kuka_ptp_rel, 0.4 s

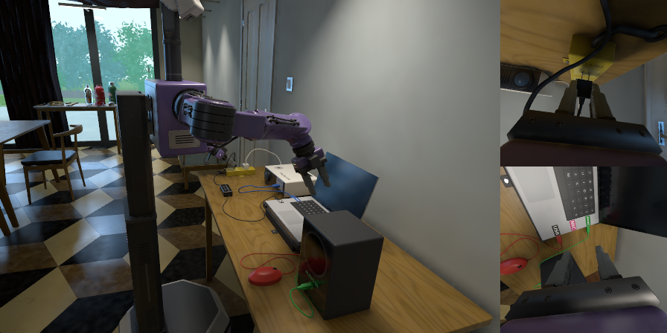R joints 73 104 98 132 40 81 -71, 413 -453 235, 38 -23 -90, 91 -8 40, 45. L joints 120 69 -1 123 -49 48 -58, 432 349 72, 78 -10 -62, 13 99 0, 27. Torso joints 827. Base. Camera -166 -1139 585, 41 86 -31, 91 -42 3

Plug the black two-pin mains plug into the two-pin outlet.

R: PTP_REL {A1 -0.02, A2 -0.23, A3 0.04, A4 -0.14, A5 -0.07, A6 0.13, A7 0.00}
L: PTP_REL {A1 -2.75, A2 -0.34, A3 2.11, A4 -1.00, A5 -0.57, A6 0.34, A7 0.59}
L: GRIP(0.0)
